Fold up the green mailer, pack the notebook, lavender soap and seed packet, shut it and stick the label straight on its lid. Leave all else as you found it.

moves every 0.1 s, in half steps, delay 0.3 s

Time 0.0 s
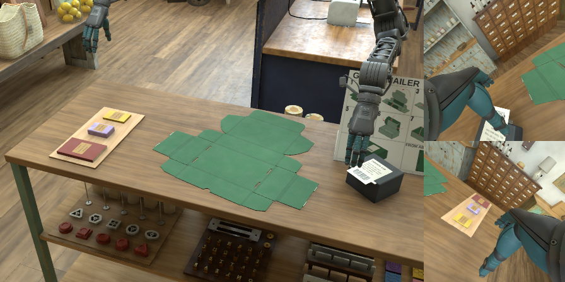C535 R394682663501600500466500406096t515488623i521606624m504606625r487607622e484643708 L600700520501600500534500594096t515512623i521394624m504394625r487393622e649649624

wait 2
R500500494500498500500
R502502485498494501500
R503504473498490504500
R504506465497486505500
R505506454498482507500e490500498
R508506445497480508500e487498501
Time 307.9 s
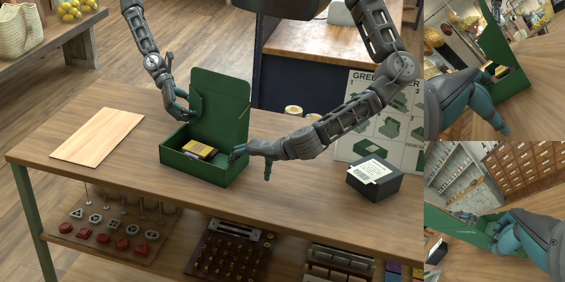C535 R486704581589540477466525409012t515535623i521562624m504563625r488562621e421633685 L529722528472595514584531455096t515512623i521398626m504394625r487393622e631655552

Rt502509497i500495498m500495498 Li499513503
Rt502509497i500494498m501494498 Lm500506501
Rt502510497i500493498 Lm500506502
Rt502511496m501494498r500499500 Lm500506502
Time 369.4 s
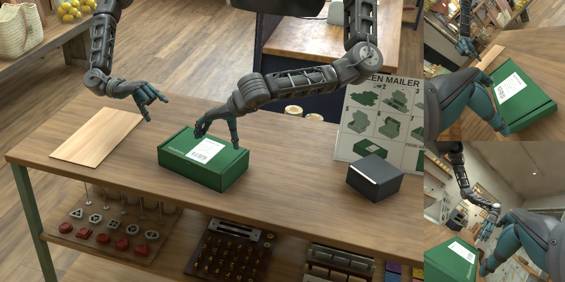C535 R458691559569562462554421470070t515488623i515601625m506544574r490540566e416628653 L507699531496600494582500443096t515513623i521394624m504394625r487393621e608649556

L590454472
L590456472500500500500
L575462477
L540480489
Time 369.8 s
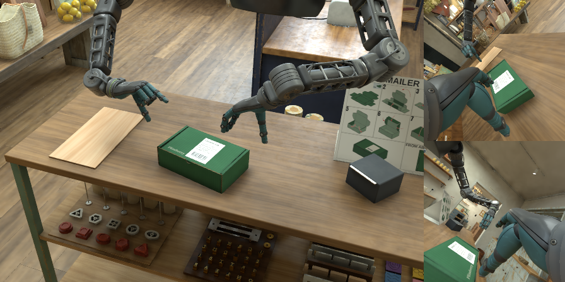C535 R458691559569562462554421470070t515488623i515601625m506544574r490540566e416628653 L526689525496600494582500443096t515513623i521394624m504394625r487393621e624645554

hold
hold
hold
hold
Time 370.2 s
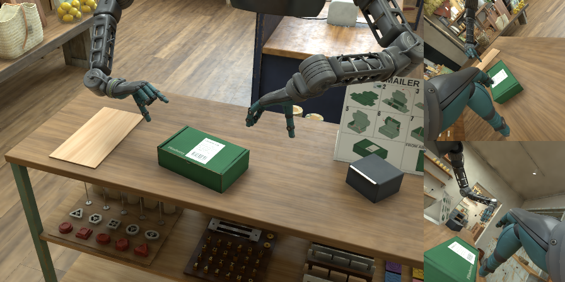C535 R458691559569561462554421470070t515488623i515601625m506544574r490540566e416628653 L542681521496600494583500444096t515513623i521394624m504394625r487393621e635642555

hold
hold
hold
hold
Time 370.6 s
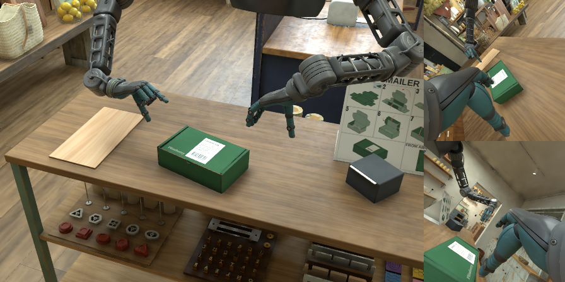C535 R458691559569562462554421470070t515488623i515601625m506544574r490540566e416628653 L541682521496600494582500443096t515513623i521394624m504394625r487393621e635642555

hold
hold
hold
hold
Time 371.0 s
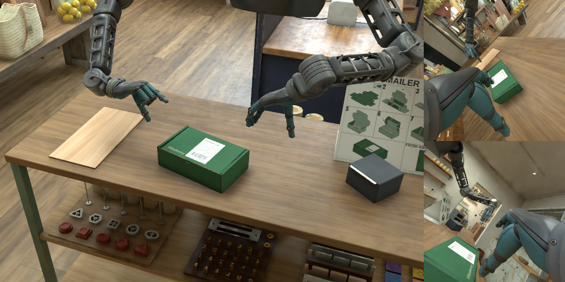C535 R458691559569562462554421470070t515488623i515601625m506544574r490540566e416628653 L541682521496600494582500443096t515513623i521394624m504394625r487393621e635642555

hold
hold
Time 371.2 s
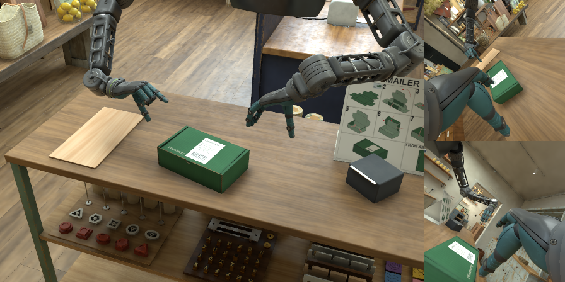C535 R458691559569562462554421470070t515488623i515601625m506544574r490540566e416629653 L541682521496600494582500443096t515513623i521394624m504394625r487393621e635642555

hold
hold
hold
hold
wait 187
done
